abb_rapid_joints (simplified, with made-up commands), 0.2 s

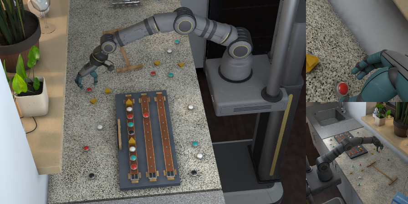R joints 5 54 9 56 -1 34 -11, 697 30 35, 0 0 -100, 99 17 0, 43, tips 12 12 104, 20 67 105, 6 67 105. Torso joints 579. Base. Camera 526 1553 1481, -5 -69 -72, -100 9 -3
MoveAbsJ [4.8,54.2,9.3,55.8,-1.1,33.7,-11.1], v10, fine, tool0;
g_MoveTo 42.8;
Set_thumb [12.4,11.8,104.5];
Set_index [20.1,67.2,105.3];
Set_middle [5.5,67.3,105.0];
Set_torso [578.5];
Set_base [0.0,0.0,0.0];

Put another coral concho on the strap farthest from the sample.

MoveAbsJ [4.7,55.0,9.2,56.7,-1.1,32.1,-11.0], v20, fine, tool0;
g_MoveTo 39.9;
Set_thumb [12.4,13.8,104.5];
Set_index [20.1,64.2,105.3];
Set_middle [5.5,65.3,105.0];
Set_base [0.2,0.0,0.0];
